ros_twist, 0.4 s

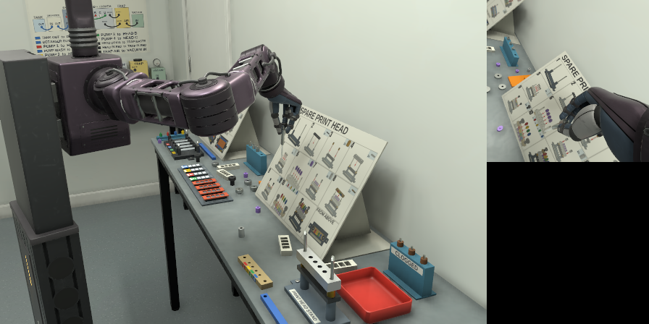R 425 -294 252, 1 0 -100, 99 17 1, 5, tips 13 31 105, 20 48 105, 5 49 106, -9 36 47, -18 35 43. Base. Camera -289 -1178 559, 53 79 -33, 82 -57 -3

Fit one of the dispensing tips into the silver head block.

twist: {linear: {x: -0.116, y: -0.217, z: 0.008}, angular: {x: 0.01, y: 0.01, z: 0.07}}
gripper: {position: 0.000}
thumb: {thumb_x: -0.001, thumb_y: 0.000, thumb_z: 0.002}
index: {index_x: 0.003, index_y: 0.004, index_z: 0.002}
middle: {middle_x: 0.000, middle_y: 0.000, middle_z: 0.000}
ring: {ring_x: 0.000, ring_y: 0.000, ring_z: 0.000}
little: {little_x: 0.000, little_y: 0.000, little_z: 0.000}
cmd_vel: {linear: {x: 0.000, y: 0.000}, angular: {z: 0.000}}
